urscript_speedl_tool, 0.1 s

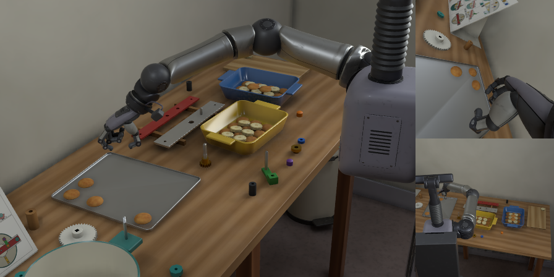R -233 731 1244, 0 100 0, -99 0 -12, 22, tips 13 15 90, 14 63 92, 6 36 62, -8 34 55. Base. Camera 822, -1 49 87, 100 3 0

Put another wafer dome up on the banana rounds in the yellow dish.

speedl(in_tool([0.000, 0.000, 0.000, 0.00, 0.00, 0.00]), a=5)
rq_move(184)
set_thumb([0.000, 0.000, 0.000])
set_index([0.000, 0.000, 0.000])
set_middle([0.000, 0.000, 0.000])
set_ring([0.000, 0.000, 0.000])
set_base([0.057, 0.228, -0.01])
